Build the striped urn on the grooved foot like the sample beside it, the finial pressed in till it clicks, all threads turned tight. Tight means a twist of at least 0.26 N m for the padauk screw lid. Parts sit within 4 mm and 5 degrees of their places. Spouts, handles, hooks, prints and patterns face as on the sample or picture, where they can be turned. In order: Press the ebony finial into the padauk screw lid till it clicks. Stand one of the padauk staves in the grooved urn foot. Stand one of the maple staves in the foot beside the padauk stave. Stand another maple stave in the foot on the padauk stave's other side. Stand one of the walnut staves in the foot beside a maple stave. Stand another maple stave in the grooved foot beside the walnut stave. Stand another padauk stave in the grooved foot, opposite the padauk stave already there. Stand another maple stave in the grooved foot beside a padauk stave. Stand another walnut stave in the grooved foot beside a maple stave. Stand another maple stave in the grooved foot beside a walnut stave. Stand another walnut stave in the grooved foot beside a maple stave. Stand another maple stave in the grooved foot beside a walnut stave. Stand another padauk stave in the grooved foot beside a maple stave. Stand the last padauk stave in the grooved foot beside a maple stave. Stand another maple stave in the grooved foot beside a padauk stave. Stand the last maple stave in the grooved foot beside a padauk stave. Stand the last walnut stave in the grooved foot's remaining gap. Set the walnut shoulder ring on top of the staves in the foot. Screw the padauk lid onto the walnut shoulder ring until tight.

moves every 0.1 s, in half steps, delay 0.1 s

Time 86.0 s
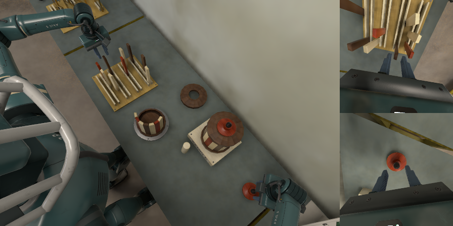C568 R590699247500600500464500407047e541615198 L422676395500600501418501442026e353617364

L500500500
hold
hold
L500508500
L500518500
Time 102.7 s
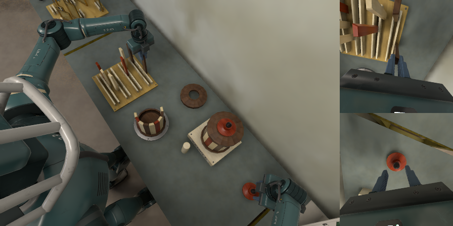C568 R590699247500600500464500407047e541615198 L468685399499600501581500559009e396628377

L501460497
L500450484499504498500
L498454469500512500500
L496472439500522500500
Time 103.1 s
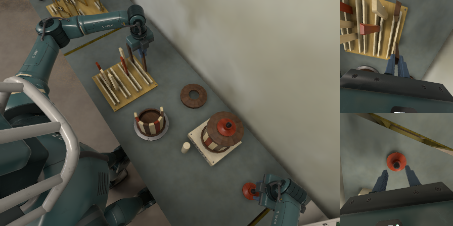C568 R590699247500600500464500407047e541615198 L468678397499600501582500558009e395626377

L494490413498532501500
L492500397498536501500
L492502397498536501500
L491502396498538501500
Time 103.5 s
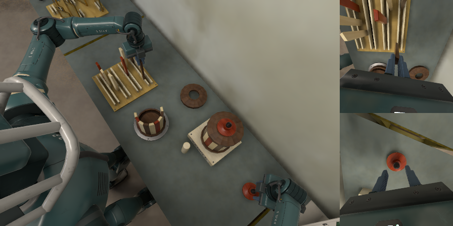C568 R590699247500600500464500407047e541615198 L467675380499600502592500539009e392625377

L492500397498538501500
L494500396497538499500
L496500395497538499500
L494502396498536501500e533502501
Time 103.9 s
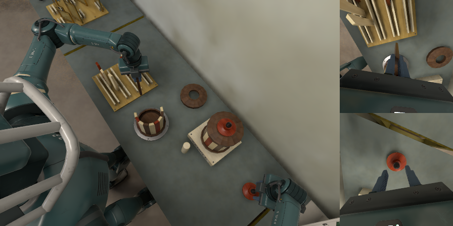C568 R590699247500600500464500407047e541615198 L465675357500600501599500511009e393626377

L494502401498534501500e544500499
L497504418500524500500
L501506434500514500500
L504508451
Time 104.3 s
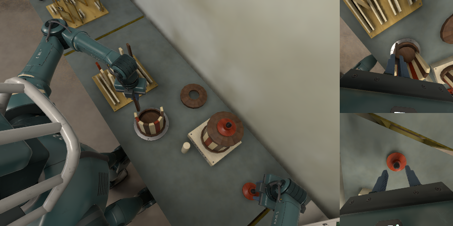C568 R590699247500600500464500407047e541615198 L464675336500600501599500487009e401627377

L504508463498502501500
L501504478
hold
hold
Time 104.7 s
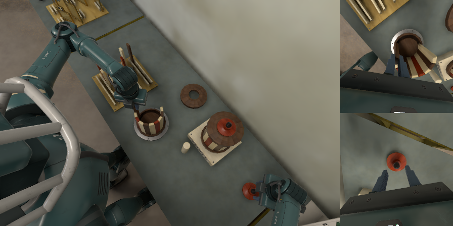C568 R590699247500600500464500407047e541615198 L465676328500600501599500484009e407629376

hold
hold
L502504496501500497500
L502510492
L502514492
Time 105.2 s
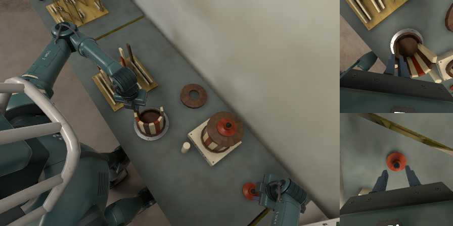C568 R590699247500600500464500407047e541615198 L465677327501600501599499484009e407629376

L501514495502500499500
L501516497
L499518498
L500516500
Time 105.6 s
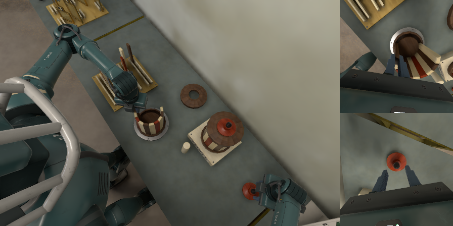C568 R590699247500600500464500407047e541615198 L465680326501600501599499484009e408631376

L501514502
hold
hold
hold
L500502500500500500517
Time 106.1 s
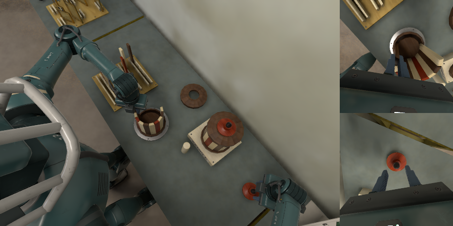C568 R590699247500600500464500407047e541615198 L465682326501600501599499484009e408632375

hold
hold
hold
hold
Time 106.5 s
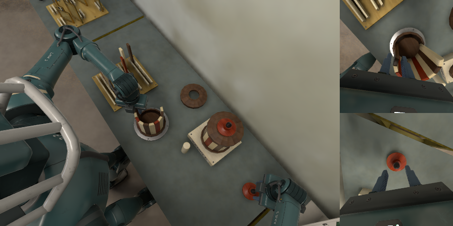C568 R590699247500600500464500407047e541615198 L465683326501600501599499484026e408632375

hold
L500490500
L500474500
L497462507500498500500
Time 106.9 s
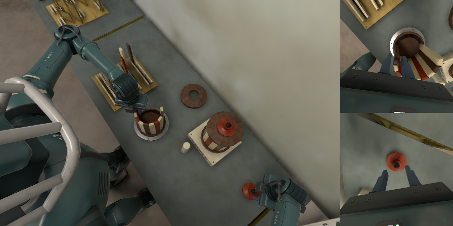C568 R590699247500600500464500407047e541615198 L465681326501600501599499484026e408632375

L492458521500494500500
L485468546500486500500
L478486576500478500500
L472498594500472500500
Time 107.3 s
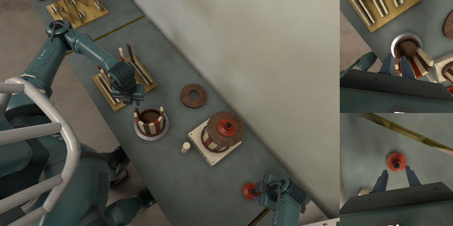C568 R590699247500600500464500407047e541615198 L463674333501600501600499491026e403628377

L470502597498470501500
L471502599498470501500
L471502599500470500500
L471500599502470499500
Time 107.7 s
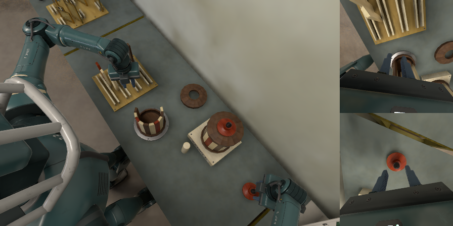C568 R590699247500600500464500407047e541615198 L456674355500600500599500514026e385625376

L470500597500470500500
L471502599500470500500e464484491
L471502599500470500500
L470500602502470499500
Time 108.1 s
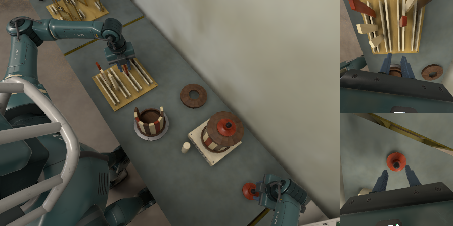C568 R590699247500600500464500407047e541615198 L450674377500600500593500536026e375623374

L471502599503470501500
L473502595501472502500
L475506587500474500500
L479508571500478500500
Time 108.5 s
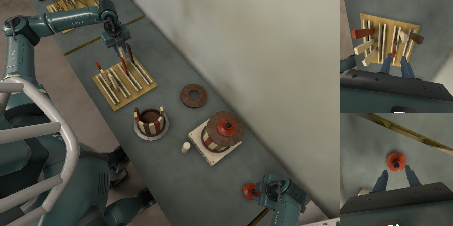C568 R590699247500600500464500407047e541615198 L443675399500600500583500556026e372622373

L484510551503484501500
L492508530503490501500
L496504512
hold
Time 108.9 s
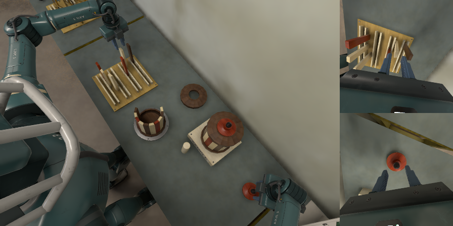C568 R590699247500600500464500407047e541615198 L440677409499600501576500565026e373623373

hold
hold
L502510499
L502520499
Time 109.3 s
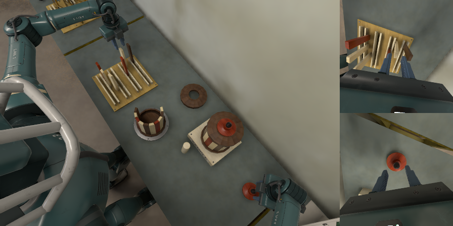C568 R590699247500600500464500407047e541615198 L440677409499600501576500565026e373623373

L500528500
L500530500
L500526500
L500522500500500500474
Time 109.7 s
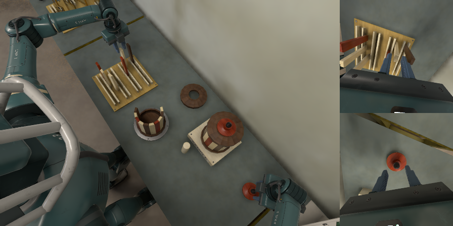C568 R590699247500600500464500407047e541615198 L440683408499600501577500564026e373624373

L500514500
hold
hold
L500500500
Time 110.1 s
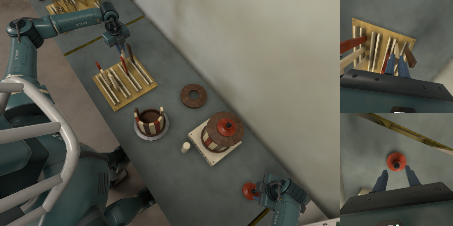C568 R590699247500600500464500407047e541615198 L440685408499600501577500564010e373624373

hold
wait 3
L500482500
L502462499500502500500
L509450492500506500500
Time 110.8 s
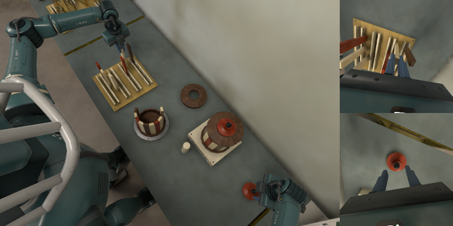C568 R590699247500600500464500407047e541615198 L440683408499600501577500564009e373624373

L519452482500512500500
L541470459500528500500
L555490437498542501500
L550498416498550501500e523496507
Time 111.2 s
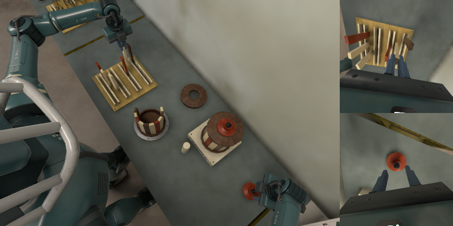C568 R590699247500600500464500407047e541615198 L447675402500600501586500551009e375623374

L538500403500552500500e514496503
L529500396500552500500
L527502398498552501500
L526502399498552501500
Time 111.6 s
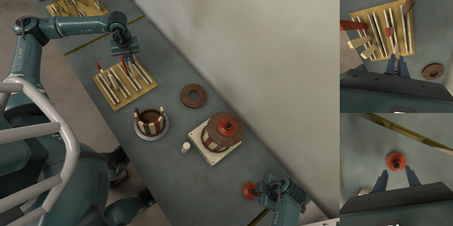C568 R590699247500600500464500407047e541615198 L455675381499600501599501514009e379623375

L527500398499552498500
L527500398499552498500
L527500398498550501500
L525502401498548501500
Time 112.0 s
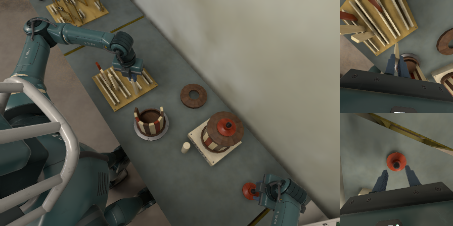C568 R590699247500600500464500407047e541615198 L461675358500600501597500475009e386625376

L524502407498544501500e562504503
L519504423500530500500
L518506440500518500500
L511508456
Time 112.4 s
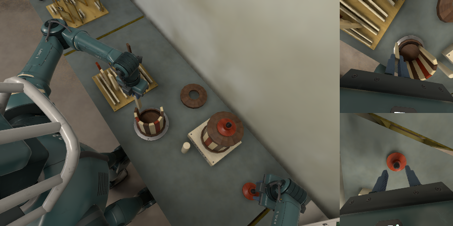C568 R590699247500600500464500407047e541615198 L466675339500600501586501449009e400627377

L509506464
L504504479499500498500
hold
L500500500
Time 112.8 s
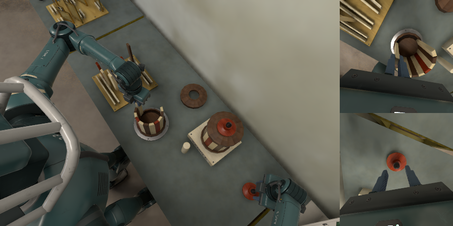C568 R590699247500600500464500407047e541615198 L467677333500600501585500447009e406628376

hold
hold
L500504496
L498508492
L498512492
